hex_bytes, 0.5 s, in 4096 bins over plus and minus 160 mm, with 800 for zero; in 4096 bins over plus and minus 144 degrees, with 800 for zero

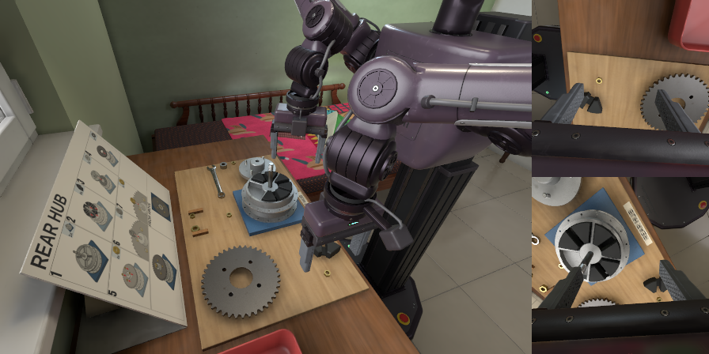R 82 358 551, 0 100 1, 99 0 -15, 96. L 122 389 284, 0 100 1, -94 0 -35, 89. Base. Camera 552, 1 61 79, 100 -2 0

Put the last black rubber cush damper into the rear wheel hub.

2E2BB18F380180280021BAF88017C37FD7FF8012FD800800800
